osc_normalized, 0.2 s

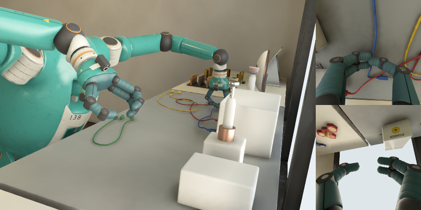R 509 -381 1003, 78 -25 -57, 30 95 1, 37, tips 0 -28 129, 12 27 130, -12 27 130. L 531 494 834, 3 14 -99, -100 3 -3, 0, tips 0 9 130, 12 -2 130, -12 -3 131. Base. Camera 789 -924 1189, -35 90 -25, 92 38 8

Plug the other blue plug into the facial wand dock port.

[0.000, 0.000, 0.000, 0.000, 0.000, 0.000, 0.42, 0.000, 0.000, 0.000, 0.000, 0.000, 0.000, 0.000, 0.000, 0.000, -0.011, -0.107, 0.028, 0.000, 0.000, 0.000, 1.00, 0.000, 0.000, 0.000, 0.000, 0.000, 0.000, 0.000, 0.000, 0.000, 0.000, 0.000, 0.000]
